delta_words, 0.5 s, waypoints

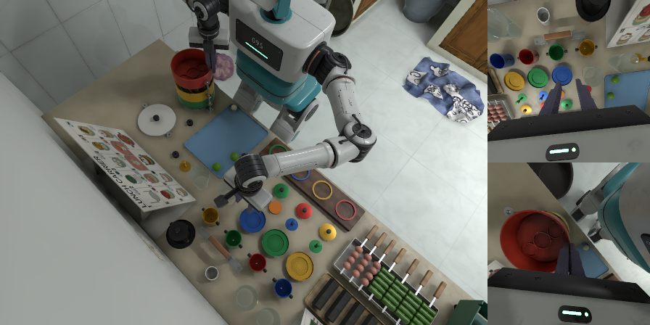R -85 865 766, 0 100 0, 100 0 -6, 3. L 37 867 253, 0 100 0, -73 0 69, 36. Base. Camera 1045, 3 91 41, 100 -4 0

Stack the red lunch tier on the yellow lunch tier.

R left 1 down 18 tipaway 0 close 2 L right 0 B500500500
